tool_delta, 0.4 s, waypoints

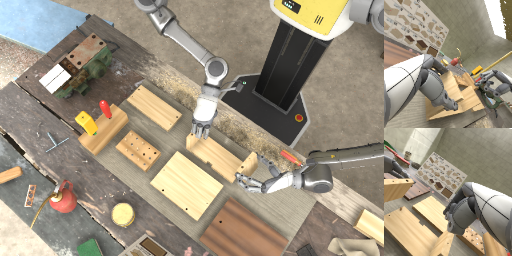R 64 1074 438, -4 94 -34, -37 -33 -87, 0, tips 22 47 87, 19 51 134, 6 47 81, -11 44 71. L 213 1100 337, -73 22 65, 66 -2 75, 85, tips 10 0 134, 25 -102 138, 6 -100 136, -11 -100 131. Base. Camera 2055, 2 92 40, 100 -2 0

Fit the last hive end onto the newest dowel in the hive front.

R500500500t500500500i500501500m500500500r500500500 L495498520505524502485t499453495i499520502m500519498r500508500 B500500500
